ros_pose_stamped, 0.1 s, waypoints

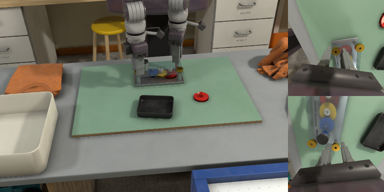R 438 -71 843, 0 0 -100, 91 42 0, 32. L 351 76 842, 0 0 -100, 97 -23 0, 32. Base. Camera 1485 22 1493, -80 -6 -59, -4 100 -5
right_pose: {position: {x: 0.4380, y: -0.0715, z: 0.8431}, orientation: {x: 0.537, y: 0.844, z: -0.002, w: 0.000}}
right_gripper: {position: 0.0319}
left_pose: {position: {x: 0.3508, y: 0.0759, z: 0.8420}, orientation: {x: 0.785, y: 0.619, z: -0.001, w: 0.001}}
left_gripper: {position: 0.0317}
base: {forward: 0.0000, left: 0.0000, turn_left: 0.000}

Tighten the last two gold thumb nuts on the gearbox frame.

right_pose: {position: {x: 0.4368, y: -0.0719, z: 0.8428}, orientation: {x: 0.300, y: 0.954, z: -0.002, w: 0.000}}
left_pose: {position: {x: 0.3504, y: 0.0759, z: 0.8425}, orientation: {x: 0.598, y: 0.801, z: -0.001, w: 0.001}}
base: {forward: 0.0004, left: -0.0001, turn_left: 0.000}
